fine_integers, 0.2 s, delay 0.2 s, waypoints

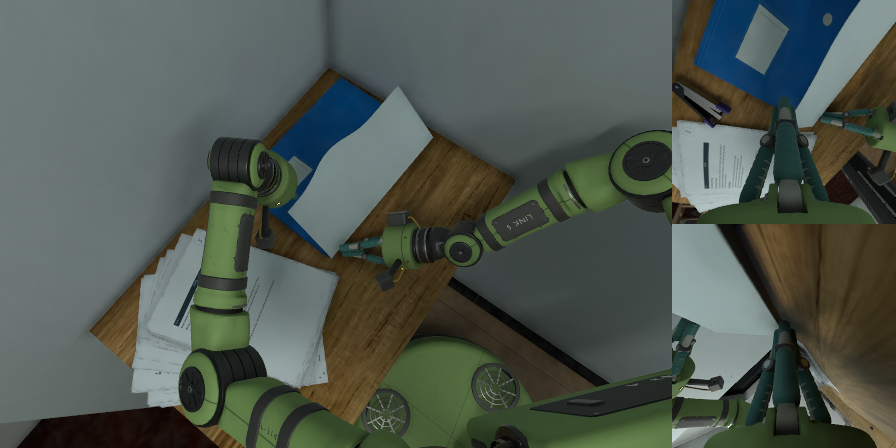R 433 200 765, 30 82 -49, -17 -46 -87, 2. L 533 284 857, 20 -22 -95, 15 -95 26, 2. Camera 190 265 1589, 34 -6 -94, -22 -98 -1
43338,19952,76450,-20618,3649,-2095,181,53291,28420,85747,28726,2616,2620,181

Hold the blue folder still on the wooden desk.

43620,20184,76251,-20760,3596,-2048,30,47376,23779,89341,28734,2412,2405,8
